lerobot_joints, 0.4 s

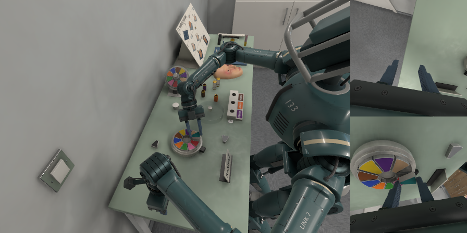R joints 85 26 -93 88 -63 67 -54, 432 11 870, -28 49 -82, -93 -35 11, 37. L joints 100 67 -88 98 -85 100 -148, 450 368 971, 0 0 -100, 0 -100 0, 47. Torso joints 326. Base. Camera 305 584 1620, 24 -64 -73, -96 -26 -9
{"right_j1.pos": 84.9, "right_j2.pos": 25.9, "right_j3.pos": -93.5, "right_j4.pos": 88.1, "right_j5.pos": -63.3, "right_j6.pos": 67.3, "right_j7.pos": -54.3, "right_grip.pos": 34, "left_j1.pos": 99.6, "left_j2.pos": 66.6, "left_j3.pos": -88.2, "left_j4.pos": 97.8, "left_j5.pos": -84.8, "left_j6.pos": 100.2, "left_j7.pos": -148.3, "left_grip.pos": 43, "t1.pos": 325.7, "forward.pos": 0.0, "left.pos": 0.0, "turn_left.pos": 0.0}

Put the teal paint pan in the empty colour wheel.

{"right_j1.pos": 84.7, "right_j2.pos": 25.9, "right_j3.pos": -93.6, "right_j4.pos": 88.0, "right_j5.pos": -63.5, "right_j6.pos": 67.1, "right_j7.pos": -54.4, "right_grip.pos": 28, "left_j1.pos": 99.6, "left_j2.pos": 66.6, "left_j3.pos": -88.2, "left_j4.pos": 97.8, "left_j5.pos": -84.8, "left_j6.pos": 100.2, "left_j7.pos": -148.3, "left_grip.pos": 43, "t1.pos": 325.8, "forward.pos": 0.0, "left.pos": 0.0, "turn_left.pos": 0.0}
